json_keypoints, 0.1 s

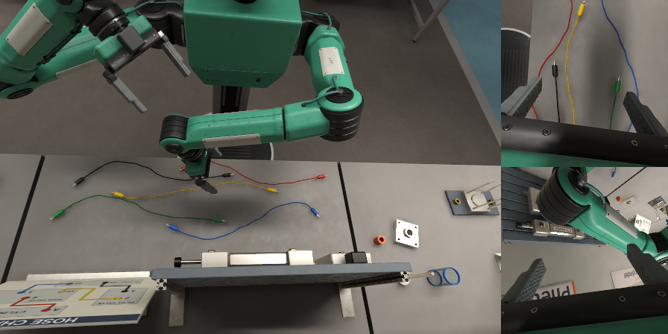R 434 -177 482, 47 63 -61, -76 64 7, 110. L 475 -69 176, 4 44 -90, 100 -9 0, 110. Base. Camera 828 -72 939, -44 13 -89, 3 99 13
{"right": {"points": [377.5, -253.1, 555.2, 484.1, -219.0, 477.1, 384.9, -135.5, 486.5]}, "left": {"points": [470.3, -122.1, 283.7, 539.7, -74.6, 176.2, 410.2, -63.0, 176.4]}, "base": [0.0, 0.0, 0.000]}

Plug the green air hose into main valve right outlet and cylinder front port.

{"right": {"points": [377.8, -256.7, 555.0, 469.0, -210.3, 477.8, 400.4, -152.4, 483.9]}, "left": {"points": [471.5, -122.1, 284.8, 520.9, -72.8, 177.3, 431.3, -64.7, 177.5]}, "base": [0.0, 0.1, 0.000]}
